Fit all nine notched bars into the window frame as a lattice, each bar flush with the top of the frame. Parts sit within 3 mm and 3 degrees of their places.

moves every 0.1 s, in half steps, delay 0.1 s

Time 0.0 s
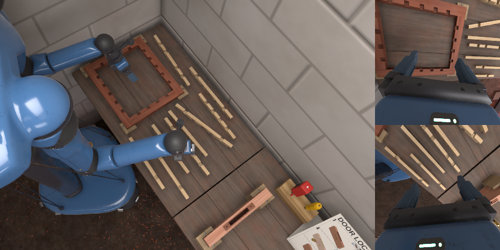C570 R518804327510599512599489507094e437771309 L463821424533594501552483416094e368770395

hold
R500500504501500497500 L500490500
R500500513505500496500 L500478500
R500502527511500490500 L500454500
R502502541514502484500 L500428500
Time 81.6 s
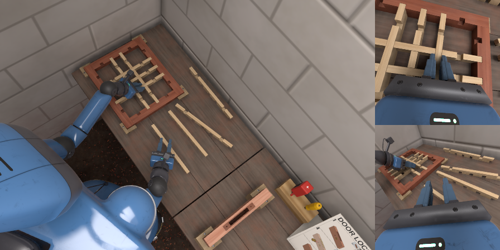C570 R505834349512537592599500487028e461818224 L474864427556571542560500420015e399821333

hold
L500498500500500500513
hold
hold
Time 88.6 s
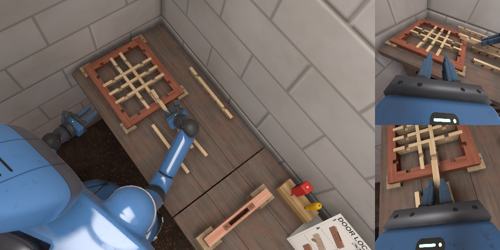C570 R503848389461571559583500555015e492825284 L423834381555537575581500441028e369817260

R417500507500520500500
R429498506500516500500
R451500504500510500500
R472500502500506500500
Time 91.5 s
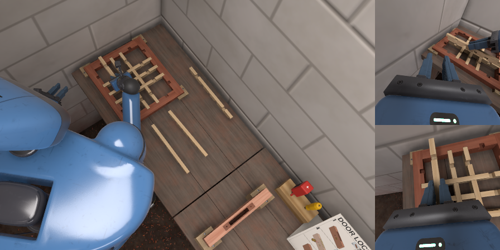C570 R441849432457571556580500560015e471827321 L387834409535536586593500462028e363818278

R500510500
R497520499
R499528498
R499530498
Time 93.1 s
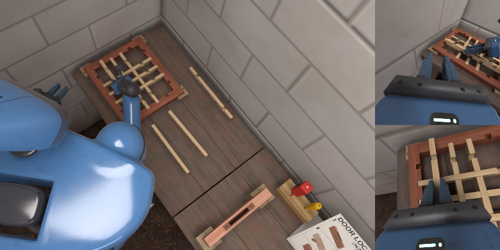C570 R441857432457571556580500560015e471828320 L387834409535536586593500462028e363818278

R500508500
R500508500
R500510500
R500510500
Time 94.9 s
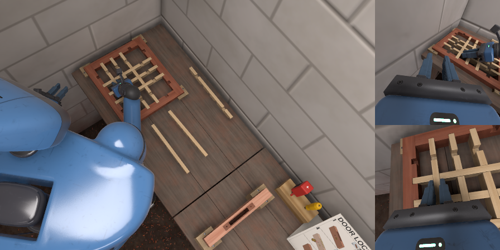C570 R440864432457570557580500560015e471828319 L387834408535536586593500462028e363817278

hold
hold
hold
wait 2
R500486500
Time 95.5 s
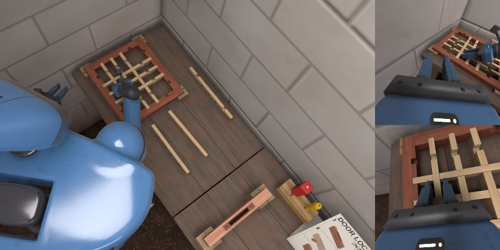C570 R440864432457570557580500560028e471828319 L387834409535536586593500462028e363818278

R502470499
R511446499
R527432500
R561450501
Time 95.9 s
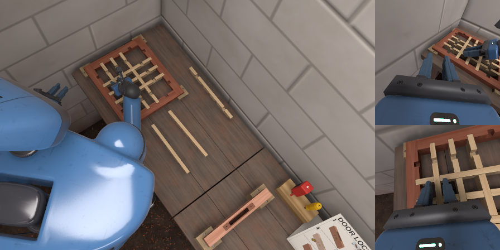C570 R441858432457570557580500560028e471828319 L387834409535536586593500462028e363818278

R591478500500500500504
R605494500
R607500501
R607502501
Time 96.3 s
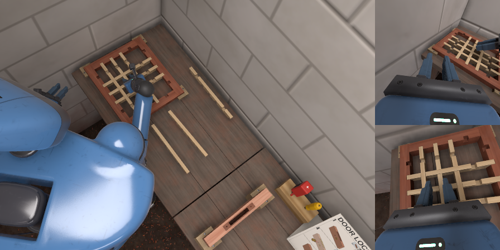C570 R459851431457570557580500560032e474827321 L387834409535536586592500462028e363818278

R606500499
R607498501499500498500
R607500501
R607500501
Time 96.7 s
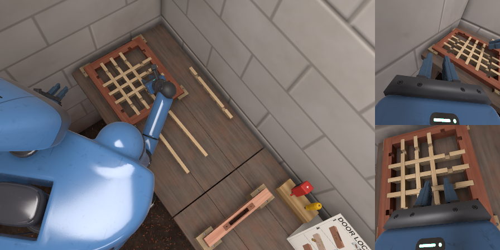C570 R483851431457570557580500561032e479826325 L387834409535536586592500462028e363818278

R606502499
R606500499
R607500501
R607500501
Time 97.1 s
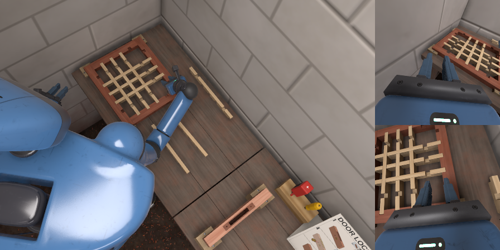C570 R507851431457571556580500561032e489823332 L388834409535536586592500462028e363818278

R606500499
R606498499
R606498499
R600500500
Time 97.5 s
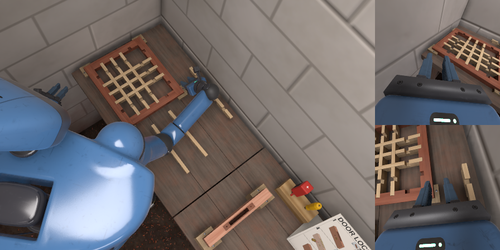C570 R530851431457570556580500561032e502817339 L388834409535536586592500462028e363818278

R589500501
R572500501
R555500498
R531504500
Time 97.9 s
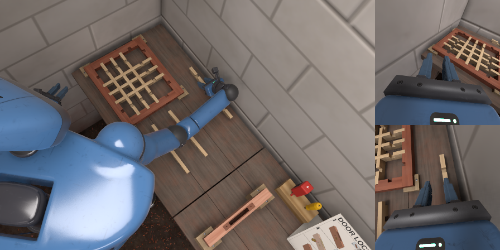C570 R550851431457570556579500561032e515808345 L388834409535536586592500462028e363818278

R513510500
hold
R500502500
hold
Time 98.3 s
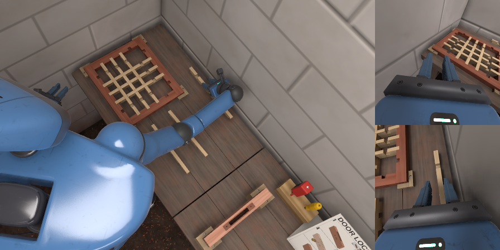C570 R555853431457571556580500561032e519805346 L388834409535536586593500462028e363818278

hold
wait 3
R500512500
R500526500
R502534499
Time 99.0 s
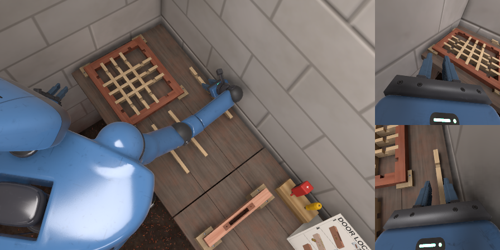C570 R554855431457571556580500561032e519805346 L387834409535536586593500462028e363818278

R502536499
R500532500
R499526498
R499516498
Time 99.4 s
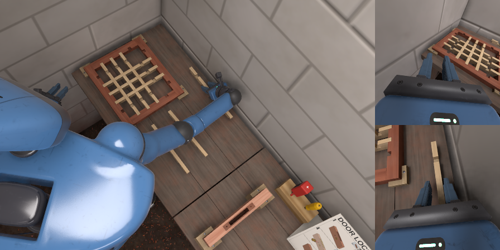C570 R555862431457571556580500561032e520803347 L388834409535536586593500462028e363818278

R500508500
R500504500
hold
hold
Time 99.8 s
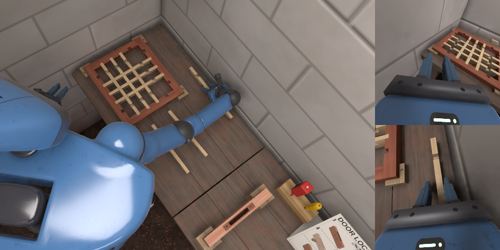C570 R555864431457571556580500560032e520803348 L388834409535536586593500462028e363818278

R500498500500500500468
hold
hold
R500500500
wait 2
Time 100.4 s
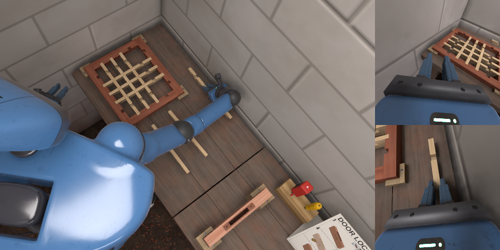C570 R555864431457571556580500560015e520803348 L387834409535536586593500462028e363818278

hold
hold
R500486500
R500470500
R495442503
